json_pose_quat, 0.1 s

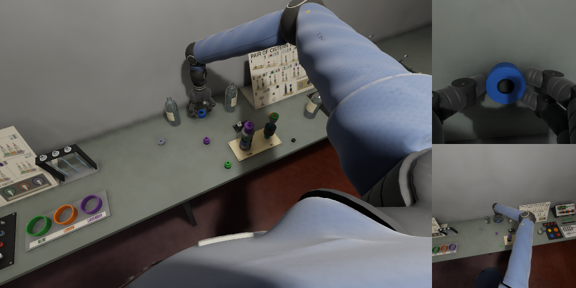R 876 -230 25, 1 0 -100, 9 100 0, 40, tips 0 -32 176, 15 32 178, -15 30 178. Base. Head -21 57. Camera 125 -31 891, 51 -19 -84, -36 -93 0
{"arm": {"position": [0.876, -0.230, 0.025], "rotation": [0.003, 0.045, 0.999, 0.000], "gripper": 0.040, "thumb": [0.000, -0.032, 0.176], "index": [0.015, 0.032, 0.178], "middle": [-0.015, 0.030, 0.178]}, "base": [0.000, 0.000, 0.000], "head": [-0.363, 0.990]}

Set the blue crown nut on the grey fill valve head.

{"arm": {"position": [0.875, -0.230, 0.029], "gripper": 0.025, "thumb": [0.000, -0.027, 0.175], "index": [0.015, 0.028, 0.177], "middle": [-0.015, 0.027, 0.177]}, "head": [-0.360, 0.989]}
